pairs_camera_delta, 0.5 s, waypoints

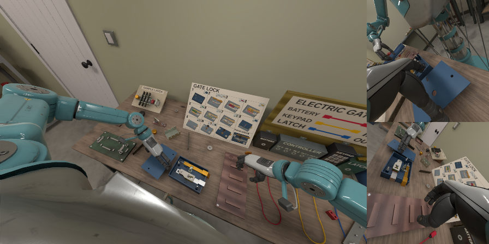R 251 205 490, 0 67 75, -54 -63 56, 41, tips 14 19 124, 21 74 125, 4 75 125. L -126 182 605, 6 69 72, -79 -41 46, 96, tips 16 25 118, 23 -120 118, 4 -120 123. Base. Camera 619, 0 -67 -75

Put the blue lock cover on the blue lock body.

R: position x=+0 y=+0 z=+0 grip=+1 thumb thumb_x=+0 thumb_y=+0 thumb_z=+0 index index_x=+0 index_y=+0 index_z=+0 middle middle_x=+0 middle_y=+0 middle_z=+0 | L: position x=+0 y=+11 z=+13 rotation rx=+0.1 ry=+0.1 rz=+0.0 thumb thumb_x=+0 thumb_y=-1 thumb_z=+0 index index_x=+0 index_y=-1 index_z=+0 middle middle_x=+0 middle_y=+0 middle_z=+0 | base forward=+0 left=+0 turn_left=+0.0
